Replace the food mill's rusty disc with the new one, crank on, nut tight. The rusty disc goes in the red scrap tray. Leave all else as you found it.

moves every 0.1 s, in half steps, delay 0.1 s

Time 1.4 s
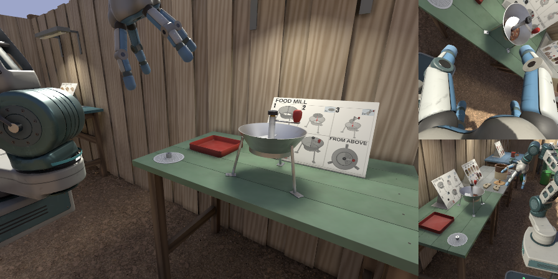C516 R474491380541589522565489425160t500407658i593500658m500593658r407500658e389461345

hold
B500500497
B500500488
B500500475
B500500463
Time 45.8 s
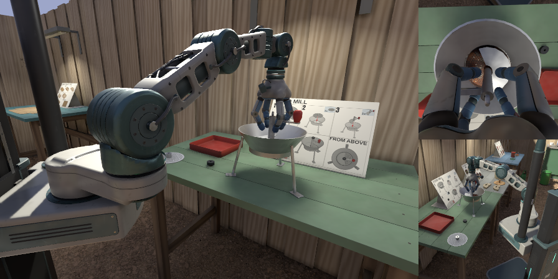C516 R555542437500600500487500599047t500467658i533500657m500533657r467500657e504486387

hold
R502500500
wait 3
Rt500512500i489500501m500489501r511500501
hold
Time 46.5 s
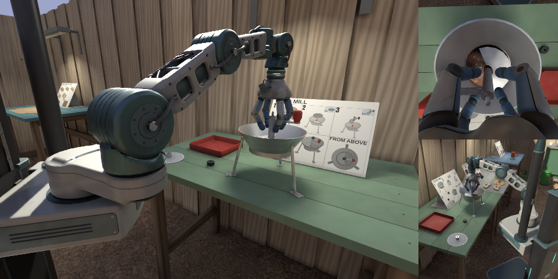C516 R555542437500600500487500599047t500467658i533500657m500533657r467500657e504487387

Rt500513500i488500500m500488500r512500500
Rt500506500r508500500
Rt500505500i494500500m500494500r506500500
Rt500502500i497500500m500497500r503500500
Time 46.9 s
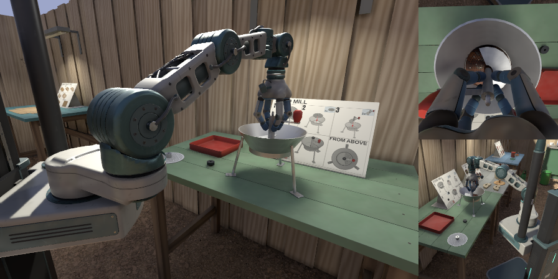C516 R555542437500600500487500599021t500481658i521500658m500521658r479500658e504486387

Rt500511495i486500493m500486493r514500493
Rt500519488i474500483m500474483r527500483
R500486500500506500500t500516491i479500488m500478487r522500487
R500458500500518500500t500511494i485500492m500484491r517500491
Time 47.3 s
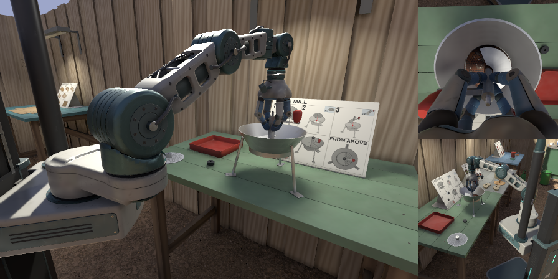C516 R555542437500600500487500599015t500483657i517500657m500518657r482500657e504487387

R502432500500526500500t500515492i480500488m500478487r522500487
R502416500500532500500t500518490i475500485m500474484r526500484
R502420500500532500500t500520488i472500481m500471481r529500480
R500440500498524498500
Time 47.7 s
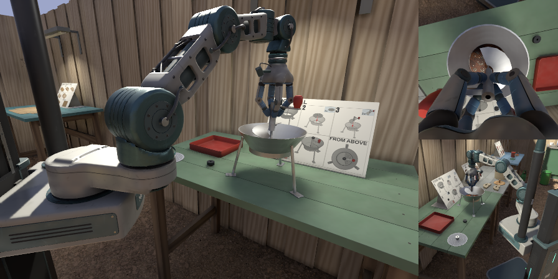C516 R555527437499600501507499600015t500483657i517500657m500517657r483500657e503475389

R500460500498518500500t500520488i472500481m500470480r529500480
R500466502500516500500t500521487i470500480m500469479r531500479e474462531
R500468500500514500500t500522486i469500478m500468477r532500477e467468536
R496466501500514498500m500467477r533500477e467474534
